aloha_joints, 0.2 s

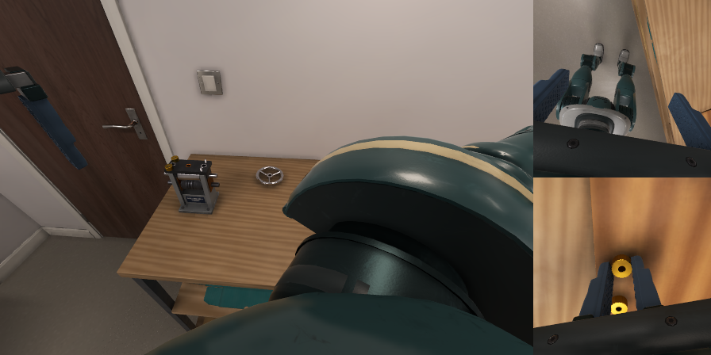R joints 61 133 -128 105 -80 28 -95, -30 -583 27, 0 -1 -100, 81 -58 1, 21. L joints 129 9 -90 88 -52 97 -99, 351 -32 445, 0 0 -100, 0 -100 0, 110. Torso joints 496. Base. Head -54 41. Camera 78 -68 571, 44 -61 -66, -81 -58 0
[2.246, 0.161, -1.568, 1.540, -0.904, 1.691, -1.719, 1.00, 1.070, 2.315, -2.232, 1.841, -1.391, 0.495, -1.654, 0.20, 0.496, 0.000, 0.000, 0.000, -0.947, 0.722]

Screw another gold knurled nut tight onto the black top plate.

[2.246, 0.161, -1.568, 1.540, -0.904, 1.691, -1.719, 1.00, 1.070, 2.316, -2.232, 1.841, -1.391, 0.495, -1.654, 0.07, 0.496, 0.000, 0.000, 0.000, -0.946, 0.721]
